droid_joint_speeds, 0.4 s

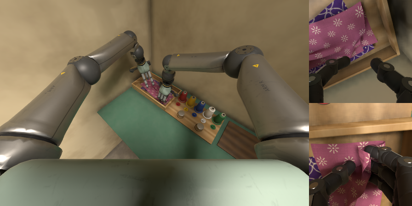R joints 92 12 -116 74 -65 8 15, 588 -77 834, 0 1 -100, -75 66 1, 14, tips 0 -17 145, 23 15 147, 0 15 146, -23 15 146. L joints 83 7 -81 39 -70 -10 -46, 751 59 915, 27 -17 -95, 93 30 21, 30, tips 0 24 145, 23 -103 129, 0 -23 147, -23 -103 129. Torso joints 743. Base. Head 0 56. Camera 125 0 1460, 56 0 -83, 0 -100 0

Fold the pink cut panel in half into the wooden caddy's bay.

[0.00, 0.00, -0.01, -0.04, 0.00, 0.02, -0.03, 0.81, 0.000, -0.009, 0.000, 0.000, 0.012, 0.000, 0.000, 0.010, 0.000, 0.000, 0.012, 0.000, 0.00, 0.00, 0.00, 0.00, 0.00, 0.00, 0.00, 0.76, 0.000, 0.000, 0.000, 0.000, 0.000, 0.000, 0.000, 0.000, 0.000, 0.000, 0.000, 0.000, 0.000, 0.000, 0.000, 0.000, 0.00, 0.00]
